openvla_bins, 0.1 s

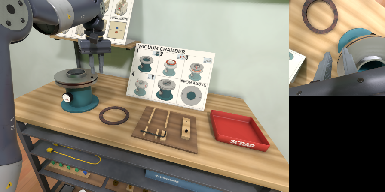R -195 -106 609, -8 88 47, -84 20 -51, 23. Base. Camera 405, 8 -87 -48

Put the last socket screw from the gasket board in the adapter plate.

147 135 122 130 111 119 54 128 128 128
